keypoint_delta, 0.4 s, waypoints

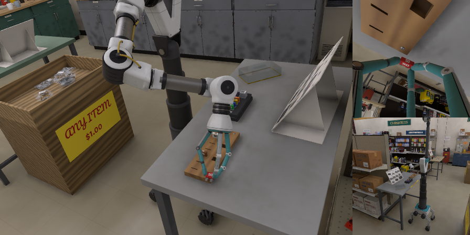R 24 706 687, -23 81 -54, 88 -7 -48, 18, tips 0 -32 199, 3 4 200, -8 4 200. Base. Camera 1636, -8 55 83, 99 15 0

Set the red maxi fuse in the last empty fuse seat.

R514439590573543601546545613t500518496i494481494m502500499 B500500500
